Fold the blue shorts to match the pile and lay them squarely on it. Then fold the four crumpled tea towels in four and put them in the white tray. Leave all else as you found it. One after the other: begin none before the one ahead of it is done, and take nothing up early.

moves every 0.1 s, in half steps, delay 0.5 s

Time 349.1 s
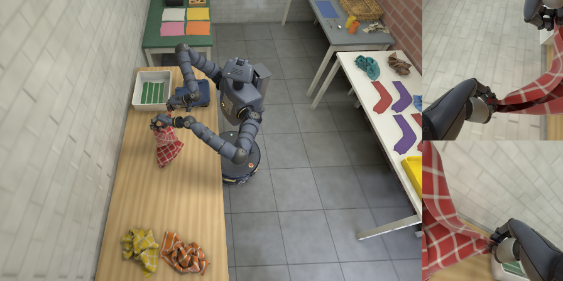C558 R434786493461592505409461512000t515548621i520558626m503554624r487551622l472553610e456725561 L423757434429565474563544436000t516452620i522441626m504447624r488449622l472447609e536760390

R517424497500492504500e525482521 L529454478521488493500
R519424498500492504500e524482519 L531454478520488492500
R519424498500492504500e525484517 L534454477520488492500
R521424499500492504500e523484516 L535456479521488493500
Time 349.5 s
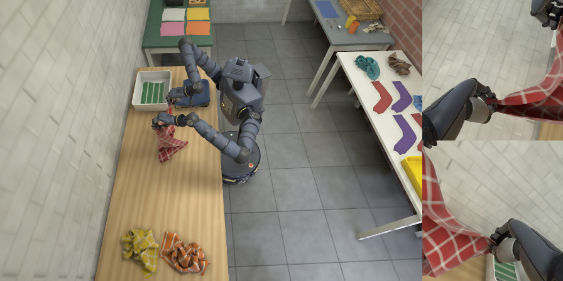C558 R438769492458591502409458505000t515548621i520558626m503554624r487551622l472553610e462720567 L428747429434572479570549449000t516452620i522441626m504447624r488449622l472447609e540757390

R522426500500490504500e524486514 L537456480521488493500
R522426500500490504500e522486513 L539456479521488493500
R522426500498492504500e524486510 L541456480520486492500
R525426499498492504500e521488506 L541456480520486492500
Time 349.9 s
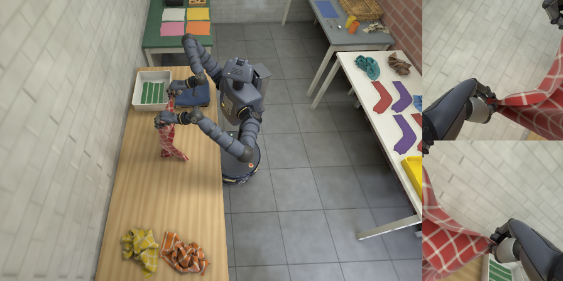C558 R442751491455589499411455499000t515548621i520558626m503554624r487551622l472553610e467716571 L436737424440579486578552465000t516452620i522441626m504447624r488449622l472447609e543754390

R525424499500492504500e513492500 L543458481521488493500
R522428500500492504500 L542458483521490495500
R520442501500492504500 L536466487516490495500
R515458501 L527476491512492495500
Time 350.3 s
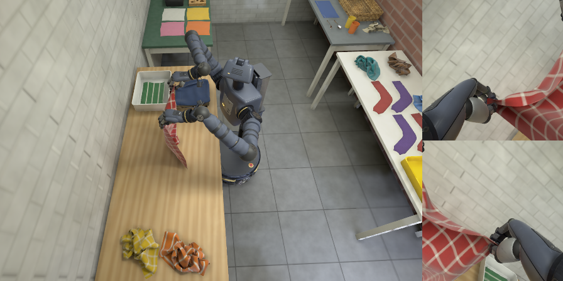C558 R446737491453588496412453494000t515548621i520558626m503554624r487551622l472553610e472713573 L444729420445583493582553479000t516452620i522441626m504447624r488449622l472447609e547750391

R508478502 L513488496
L503496499
hold
hold
